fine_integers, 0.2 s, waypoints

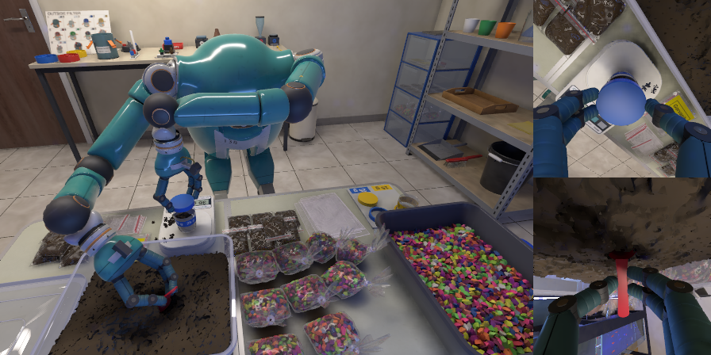R 655 -252 78, 44 63 -64, -81 58 2, 8, tips 0 -13 144, 12 13 147, -12 13 146. L 431 -211 133, 0 -1 -100, 66 -75 0, 53, tips 0 35 146, 12 -35 147, -12 -35 147. Base. Camera 1019 -131 576, -80 19 -56, 24 97 -1
65477,-25221,7815,-10536,20711,5096,831,0,-1266,14417,1151,1288,14656,-1152,1262,14582,43053,-21138,13284,29314,11149,-25,5327,0,3543,14559,1151,-3470,14659,-1152,-3519,14668,0,0,0

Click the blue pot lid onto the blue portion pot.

65467,-25235,9630,-11699,23125,4033,0,0,960,13243,1152,-518,13843,-1152,-805,13614,43040,-21159,13325,29315,11152,-23,3772,0,2090,14278,1152,-2470,14472,-1151,-2389,14515,10,-40,-2
